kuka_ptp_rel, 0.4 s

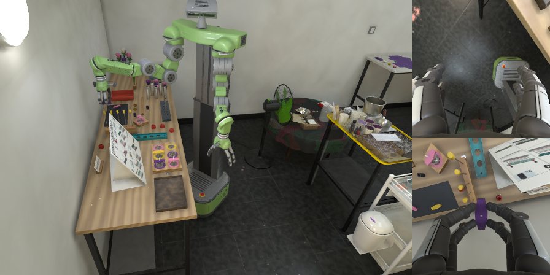R joints 20 18 90 3 58 -145 2, 552 -365 295, 0 0 -100, 81 59 0, 16, tips 18 -15 147, 18 16 146, -18 17 147, -18 -17 147. L joints 36 -24 80 55 55 -142 109, 397 428 143, 0 0 -100, 0 -100 0, 126, tips 18 74 147, 18 -74 147, -18 -74 147, -18 74 147. Torso joints 807. Base. Camera 1407 1015 1122, -67 -46 -58, -59 81 4

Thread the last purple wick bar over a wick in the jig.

R: PTP_REL {A1 -10.22, A2 0.86, A3 3.45, A4 -1.53, A5 4.95, A6 -6.33, A7 12.93}
R: GRIP(0.9)
